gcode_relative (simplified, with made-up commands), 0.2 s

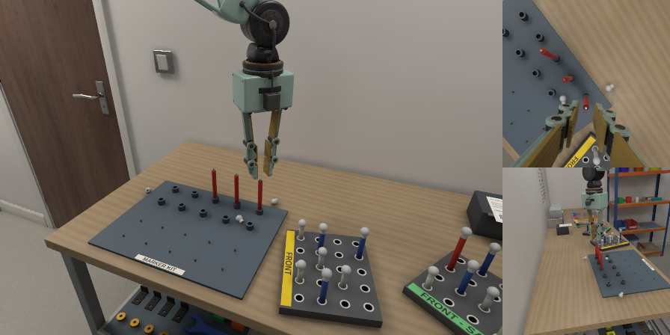R 901 -44 157, 0 0 -100, 100 4 0, 28. Base. Camera 639 -701 547, 30 82 -48, 94 -33 1

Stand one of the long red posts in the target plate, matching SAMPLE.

G91 G1 X0.5 Y0.4 Z-3.4
